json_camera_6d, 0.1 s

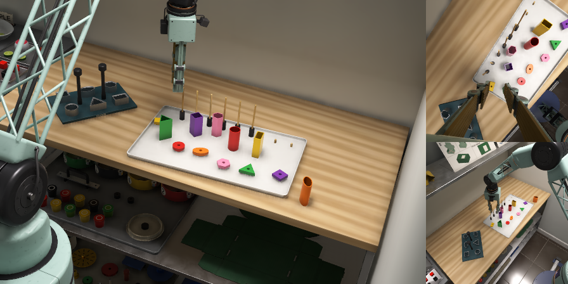R -114 -197 1921, -8 81 58, 12 58 -80, 44. Base. Camera 1987, 7 -82 -57
{"arm": {"position": [-0.114, -0.197, 1.921], "rotation": [0.989, -0.005, 0.148, 0.123, 0.585, -0.802], "gripper": 0.044}, "base": [0.000, 0.000, 0.000]}

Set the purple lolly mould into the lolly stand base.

{"arm": {"position": [-0.075, -0.170, 1.915], "rotation": [0.930, -0.153, 0.333, 0.360, 0.558, -0.748], "gripper": 0.044}, "base": [0.000, 0.000, 0.000]}
